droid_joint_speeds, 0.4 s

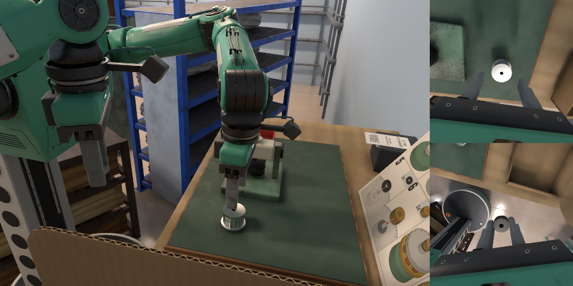R joints 112 67 -85 121 -69 106 -150, 441 -321 238, 0 1 -100, 47 -88 0, 28. L joints 104 -2 -103 72 108 -82 71, 598 -127 100, -1 0 -100, 0 -100 0, 66. Torso joints 556. Camera 699 -624 476, -25 85 -47, 96 29 1

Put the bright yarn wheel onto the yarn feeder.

[0.00, 0.00, 0.00, 0.00, 0.00, 0.00, 0.00, 1.00, -0.02, 0.00, -0.01, 0.00, -0.02, 0.02, 0.01, 0.40, 0.000]
